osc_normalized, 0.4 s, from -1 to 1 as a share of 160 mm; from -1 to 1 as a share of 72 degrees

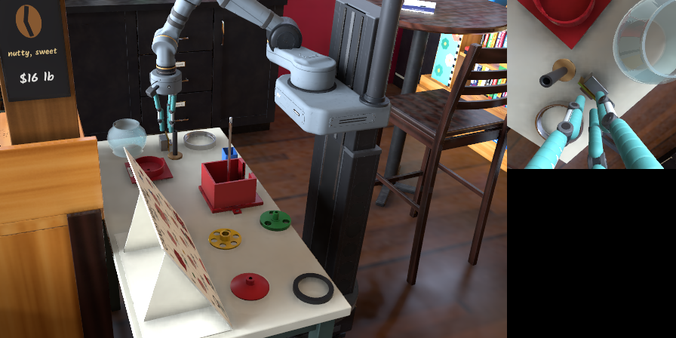R 457 -267 79, 0 0 -100, 100 -9 0, 22. Camera 845 1410 920, -34 -79 -50, -93 36 6

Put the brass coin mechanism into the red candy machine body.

[-0.001, 0.028, -0.072, 0.006, 0.004, 0.007, 0.65]
